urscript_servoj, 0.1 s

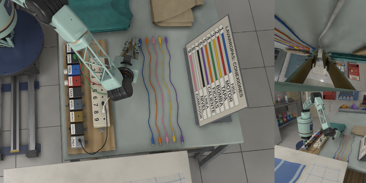R joints 46 63 74 53 89 36, 784 -390 31, 27 86 -42, -95 30 0, 20. Torso joints 13. Base. Camera 645 -1232 1686, 7 33 -94, 99 -11 4
servoj([0.8003, 1.1061, 1.2984, 0.9232, 1.5458, 0.6304])
rq_move(225)
set_torso([0.013])
set_base([0.000, 0.000, 0.0000])

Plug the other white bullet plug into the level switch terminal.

servoj([0.7997, 1.1109, 1.2970, 0.9232, 1.5388, 0.6274])
set_base([0.000, 0.000, 0.0003])
